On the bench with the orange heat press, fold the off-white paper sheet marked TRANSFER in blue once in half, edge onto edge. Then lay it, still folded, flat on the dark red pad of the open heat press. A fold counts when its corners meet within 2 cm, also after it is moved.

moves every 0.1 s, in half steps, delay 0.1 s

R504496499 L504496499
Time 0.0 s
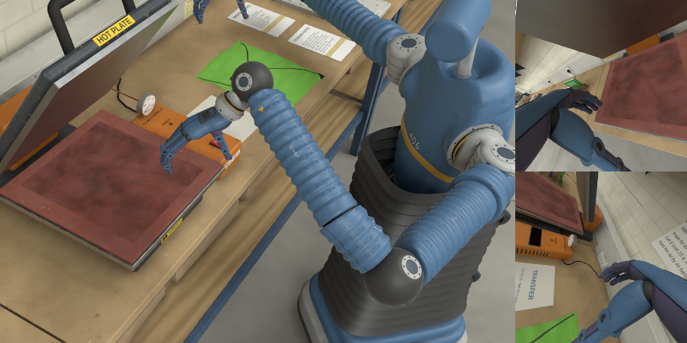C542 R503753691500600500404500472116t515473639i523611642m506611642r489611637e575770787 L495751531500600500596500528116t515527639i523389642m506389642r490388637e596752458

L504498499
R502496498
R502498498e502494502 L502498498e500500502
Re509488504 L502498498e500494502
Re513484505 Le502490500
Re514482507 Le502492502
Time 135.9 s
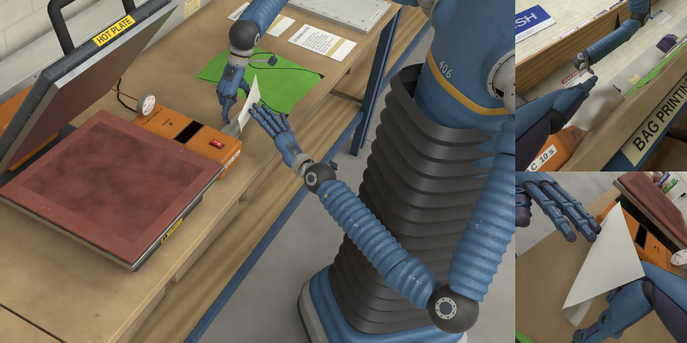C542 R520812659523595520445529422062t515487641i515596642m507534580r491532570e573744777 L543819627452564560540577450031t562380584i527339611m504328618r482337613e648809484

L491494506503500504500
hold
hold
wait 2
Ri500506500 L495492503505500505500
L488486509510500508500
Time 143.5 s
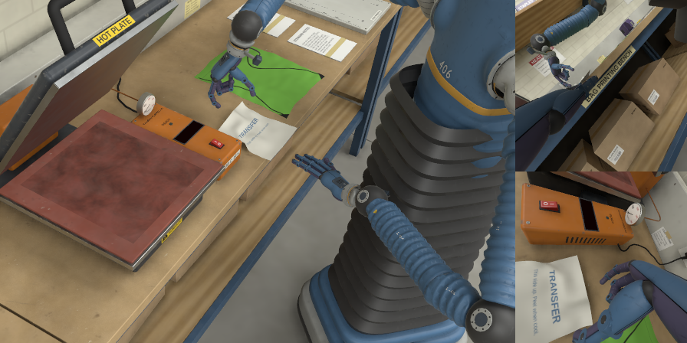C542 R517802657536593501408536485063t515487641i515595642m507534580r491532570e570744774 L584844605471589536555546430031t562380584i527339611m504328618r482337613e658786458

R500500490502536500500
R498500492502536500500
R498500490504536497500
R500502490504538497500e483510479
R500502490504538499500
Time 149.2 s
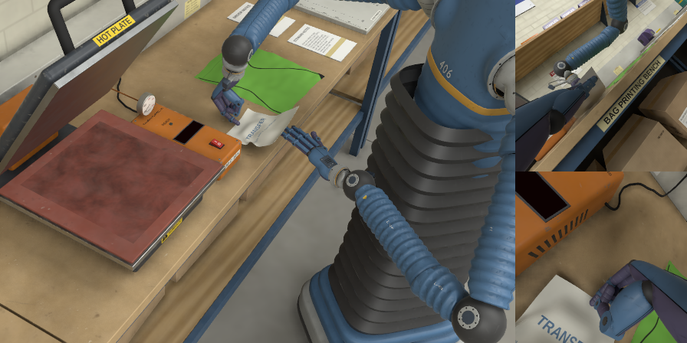C542 R519816649547584473427554542000t522547590i516540641m507534581r491531571e566755765 L570827617461579546551561439031t562380584i527339611m504328618r482337613e652794466

Ri497518506 L448480523480500484500
L450496525483500485500
L456506524488500490500
R504504499i496519507 L468508515493500495500
Ri496520507 L485502505
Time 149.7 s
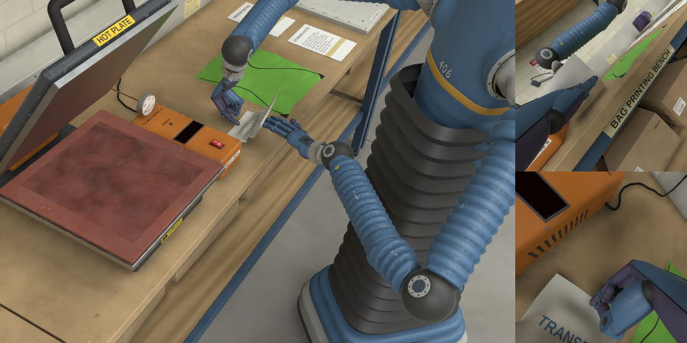C542 R519816649547584473427554541000t522547590i516539641m507534581r491531571e566755765 L556824623472590533558544431031t562380584i527339611m504328618r482337613e620780472

hold
Ri496521507
Ri496521507
Ri496522507
L502496500
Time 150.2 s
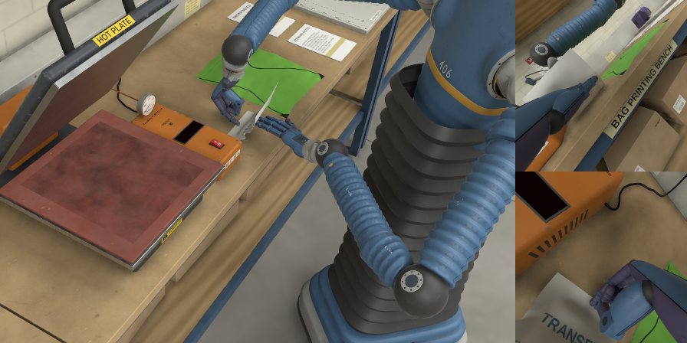C542 R519816649547584473427554542000t522547590i516540642m507534581r491531571e566755765 L555825623472590533558543431031t562380584i527339611m504328618r482337613e620780472

hold
Ri496523507
hold
L507502496508500507500
Ri496524507 L519510492519500514500
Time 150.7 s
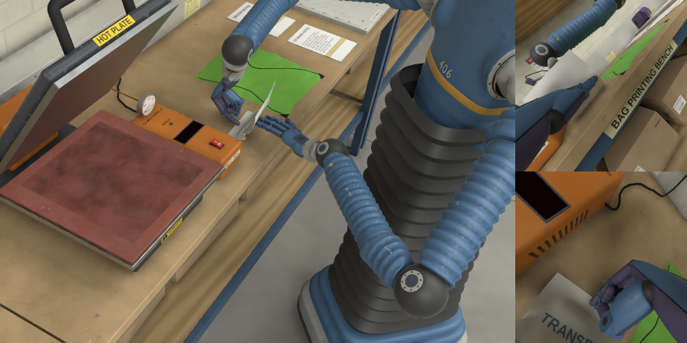C542 R519816649547584473427554541000t522547590i516540642m507534581r491531571e566755765 L555825623472590533558543431031t562380584i527339611m504328618r482337613e620780472

L526516488527500521500
L523516491528500525500e626586506
Ri496525507 L514516497528500525500e619588524
L505514503528500525500e618592545
R502508502 L500512508525500523500e620598565
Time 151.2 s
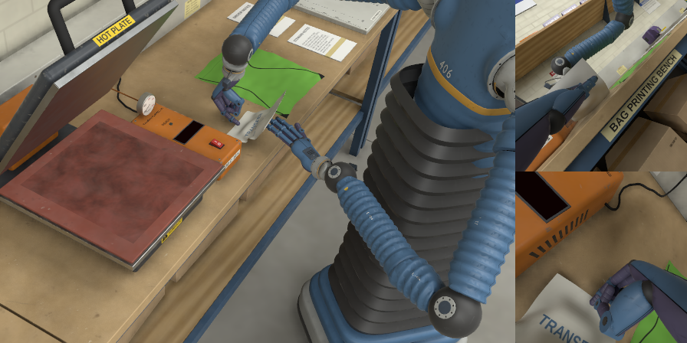C542 R520816649547584473427554541000t522547590i516541642m507534581r491531571e566755765 L558827623458575551548566443031t562380584i527339611m504328618r482337613e646798473

L496510511525500521500e622598585
Ri495525506 L494512511525498521500
Ri495526507 L490510512527498523500e615592621
L489508515528498525500
L487506515525498521500
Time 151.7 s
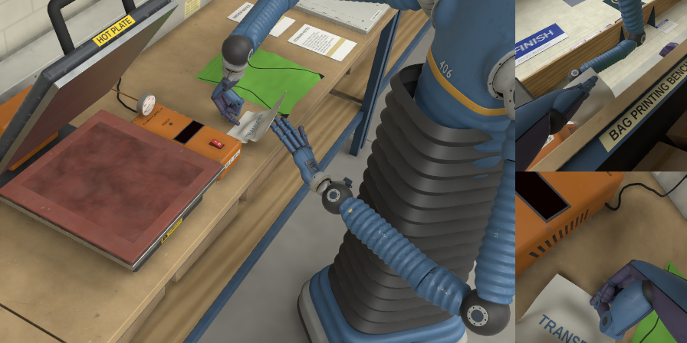C542 R520816649547584473427554541000t522547590i516541641m507534581r491531571e566755765 L556829627445551566533586461031t562380584i527339611m504328618r482337613e676822495

Ri495526507 L485500515521498520500
L485496515518500519500
L487494515517500515500
Ri495527507 L492494510512498508500
L496496503
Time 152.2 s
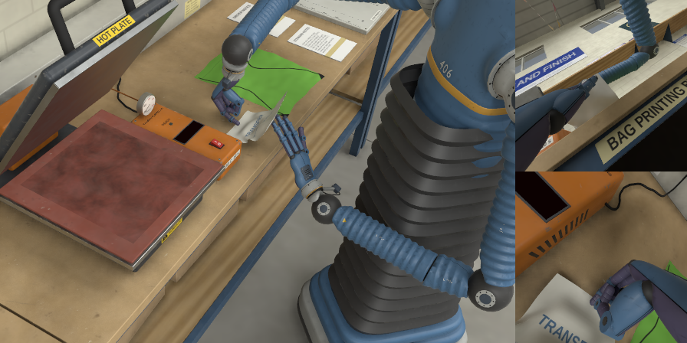C542 R519816649547584473427554541000t522547590i516541641m507534581r491531571e566756765 L552828632438526574517597480031t562380584i527339611m504328618r482337613e689835524

L500498498500500500500
Ri495527508
hold
L502496500
L496490503502500502500
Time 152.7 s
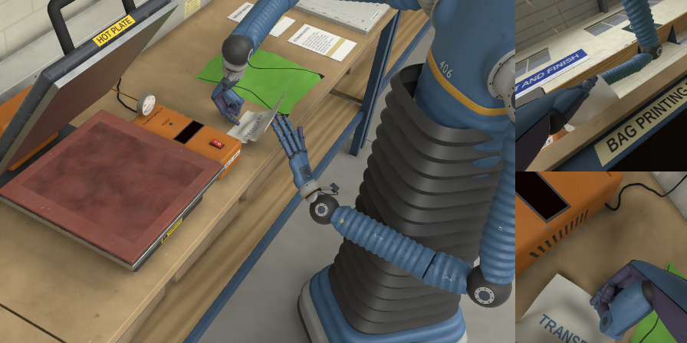C542 R519816649547584473427554541000t522547590i515541642m507534581r491531571e566755765 L551828632438525574516597481031t562380584i527339611m504328618r482337613e689835524

L489484508505500505500
Ri495527507 L488482509505500505500
L488482509505500505500
Ri495528507 L488482509505500503500
L488482509505500503500
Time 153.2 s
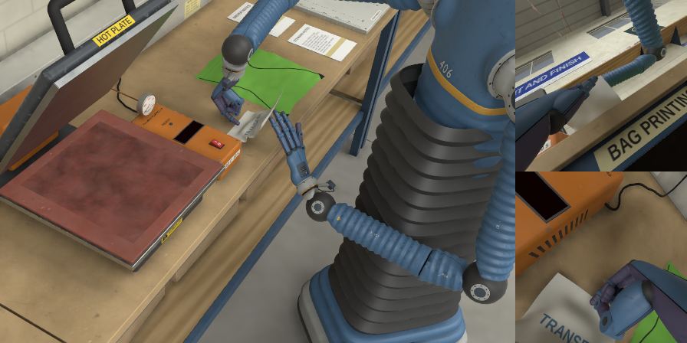C542 R519816649547584473427554541000t522547590i515541642m507534581r491531571e566756765 L548825634437520575513598485031t562380584i527339611m504328618r482337613e686836528

L489482508505500505500
L489482508505500505500
L488484509505500505500
L487484507505500505500
L495488503
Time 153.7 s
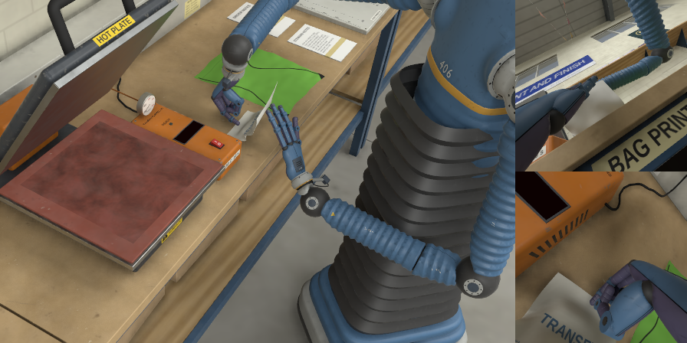C542 R519816649547584473427554541000t522547590i516541642m507534581r491531571e566756765 L545820637436514576509599489031t562380584i527339611m504328618r482337613e683837534

hold
Ri495528508
hold
hold
L498502500497500496500
L496506503492500493500
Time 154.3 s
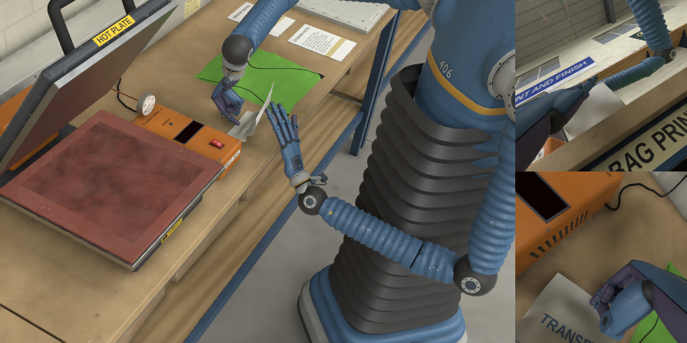C542 R519816649547584473427554541000t522547590i515541642m507534580r491531571e566755765 L544820637436513576509599490031t562380584i527339611m504328618r482337613e683837533

L496508501490500492500
L498512500488500490500
L500512498488500490500
L503510495488500490500
Ri495529507 L505510495490500490500
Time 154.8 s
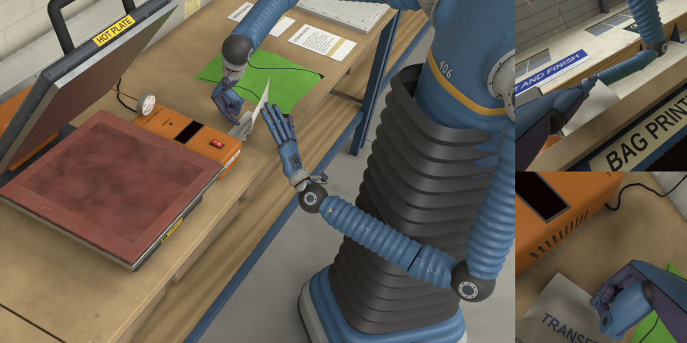C542 R519816649547584473427554541000t522547590i515541642m507534580r491531571e566755765 L543824637438526574517596480031t562380584i527339611m504328618r482337613e679835525

L503510493490500490500
L503508495490500492500
hold
L502498498
hold
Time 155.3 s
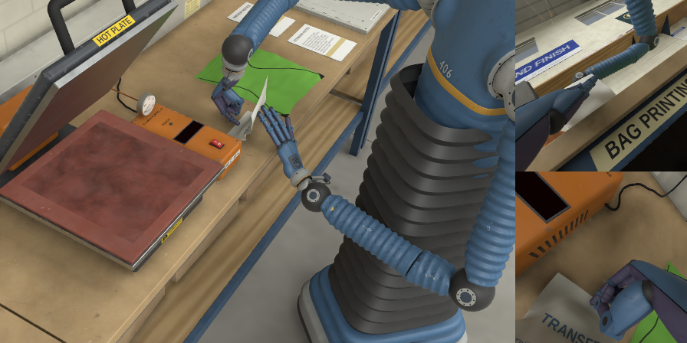C542 R519816649547584473427554541000t522547590i515541642m507534580r491531571e566755765 L544827636440536571523593473031t562380584i527339611m504328618r482337613e675833518

hold
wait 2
Ri495530507
hold
L498488502505500503500
L493478506510500508500
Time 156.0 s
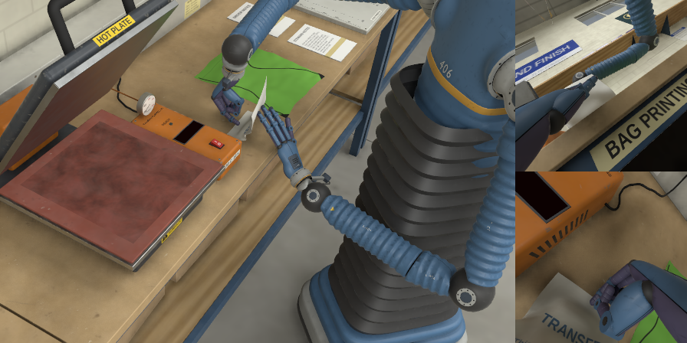C542 R519816649547584473427554541000t522547590i515542642m507534581r491531571e566755765 L543826636439535571522594473031t562380584i527339611m504328618r482337613e676833519

L488470509513500512500
L486468511515500511500
L486468511515500511500
L488470511513500512500
L488470509513500512500
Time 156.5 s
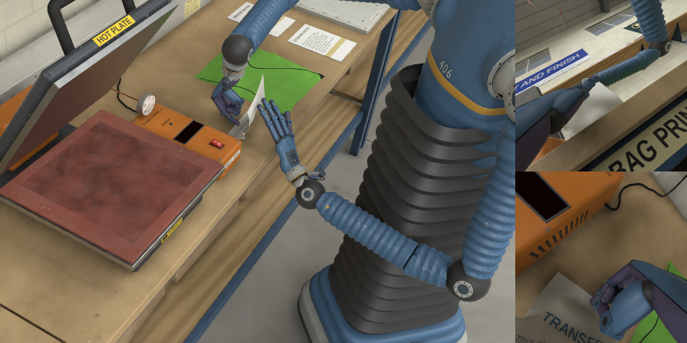C542 R519816649547584473427555541000t522547590i515542642m507534581r491531571e566756765 L540818639437520575513598485031t562380584i527339611m504328618r482337613e676837531

Ri495530507 L488468511513500512500
L491476506510500508500
L496488503
Ri495530508
hold
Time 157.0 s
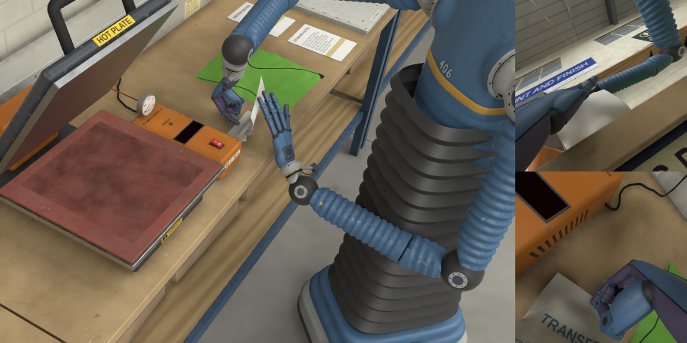C542 R519816649547584473427555541000t522547590i515542642m507534581r491531571e566756765 L537813641436510576507599492031t562380584i527339611m504328618r482337613e675838538

hold
hold
L503492495492498493500
L505486493485500487500
L506484491480500484500
L506490489480500484500
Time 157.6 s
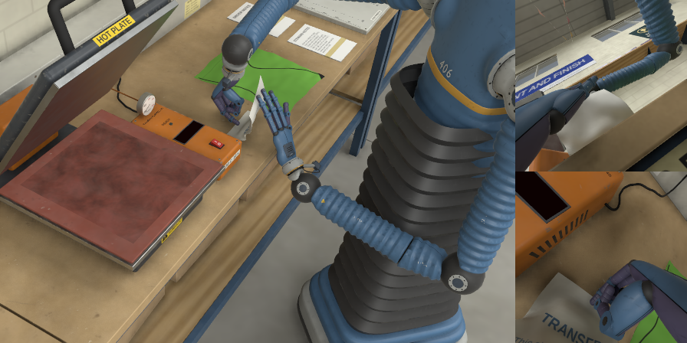C542 R519816649547584472427555541000t522547590i515542642m507534581r491531571e566756765 L538812641436517575511599487031t562380584i527339611m504328618r482337613e673836532

L506498491483500485500
Ri495529507 L507504492485500487500
L507506494488500490500
L507508492490500492500
L509508494492500493500
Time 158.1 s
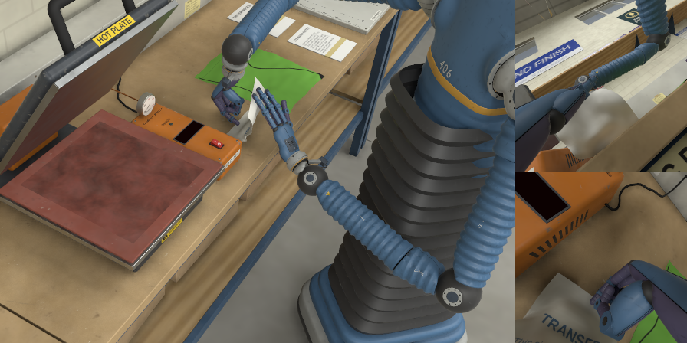C542 R519816649547584473427554541000t522547590i515542642m507534581r491531571e566755765 L539814639440538571524593471031t562380584i527339611m504328618r482337613e664828511

L509510494493502495500
Ri495528508 L507510496495502495500
L507508496495500495500
L505504497
hold
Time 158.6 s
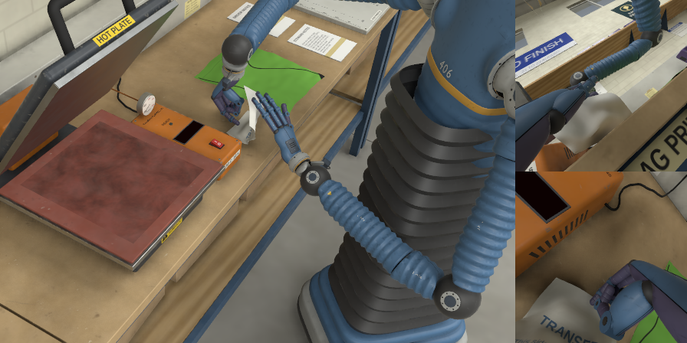C542 R519816649547584473427554541000t522547590i515542642m507534581r491531571e566755765 L541817638442544568528590466031t562380584i527339611m504328618r482337613e661826506

hold
hold
L502496498
Ri495529507 L507488492502500502500
L513480485
L518476480
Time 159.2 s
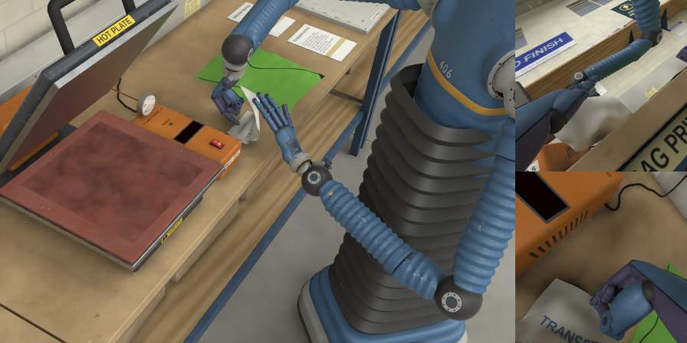C542 R519816649547584473427554541000t522547590i515541642m507534580r491531571e566755765 L542816637442544569528590467031t562380584i527339611m504328618r482337613e662825505

L519476476498500498500
L523480473492500493500
L526484468487500488500
Ri495529506 L528484468485500487500
L528486468483502487500
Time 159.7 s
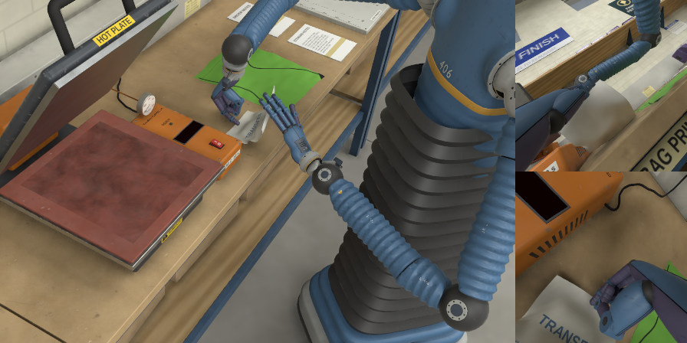C542 R519816649547584473427554541000t522547590i515542642m507534580r491531571e566755765 L548812629445553564534585460031t562380584i527339611m504328618r482337613e657814487

L528486468483502485500e443412412
L528486468483500485500e442408420
Ri495528507 L528486468483500485500
L528486468482500483500
Ri495527507 L526484466480500482500
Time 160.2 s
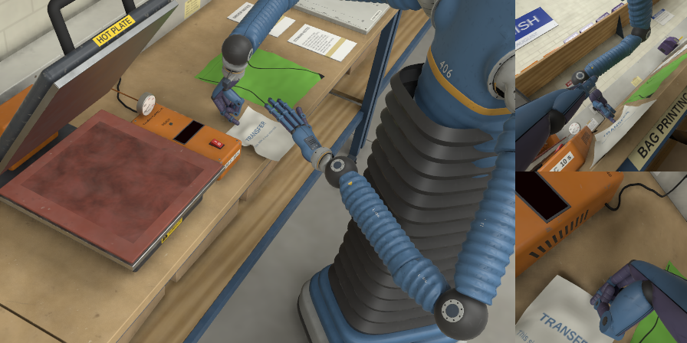C542 R519816649547584473427554541000t522547590i515542641m507534581r491531571e566755765 L556810619453570554545572447031t562380584i527339611m504328618r482337613e643791468

L524484466477498478500
L520484467475496477500
Ri495526508 L518484468474496475500
L516486468472494473500
L514490470472494475500e432408488
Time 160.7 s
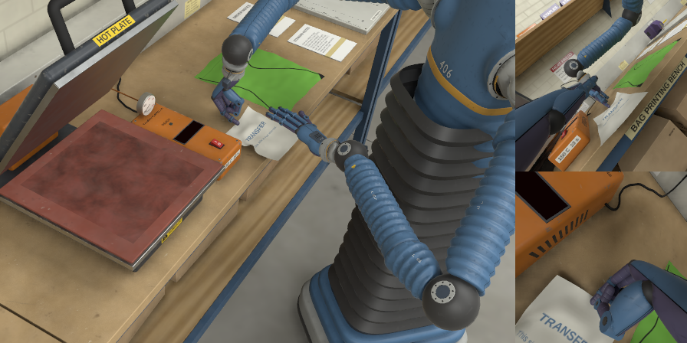C542 R519816649547584473427554541000t522547590i515542642m507534581r491531571e566755765 L561808610466586537559550436031t562380584i527339611m504328618r482337613e630770459

Ri495527507 L506506478477494478500
L493526487482494481500
L483538497487496486500
L480540502492496491500
L488526501
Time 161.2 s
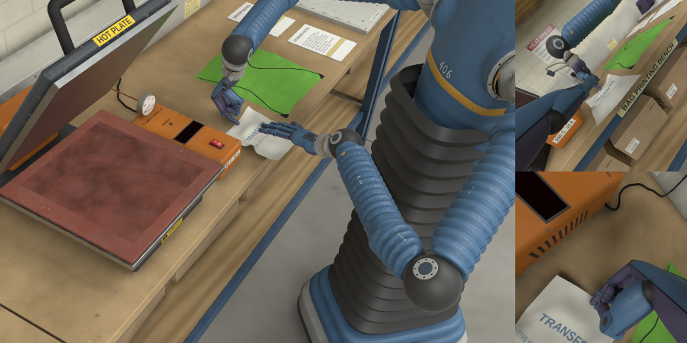C542 R519816649547584473427554541000t522547590i515541642m507534580r491531571e566755765 L560815606481596519569527433031t562380584i527339611m504328618r482337613e616758461

R504508499 L498508500498498500500
Ri495528508
L502496500500500500500
hold
hold
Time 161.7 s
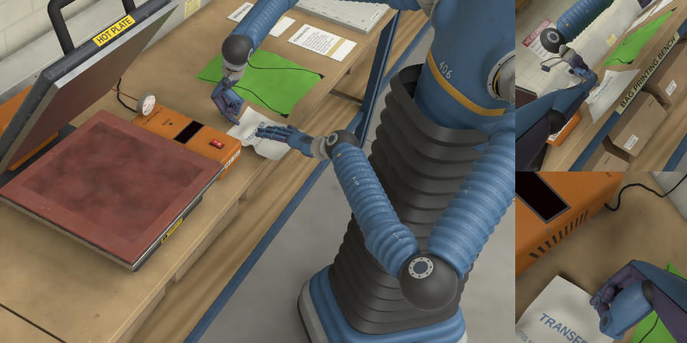C542 R519816649547584473427554541000t522547590i515542643m507534580r491531571e566755765 L559816606481596518570527433031t562380584i527339611m504328618r482337613e615759462

L493510497500510500500
L485524495500518500500e485468497
L480528492500522500500
L482528493500520500500
L489526494500514500500
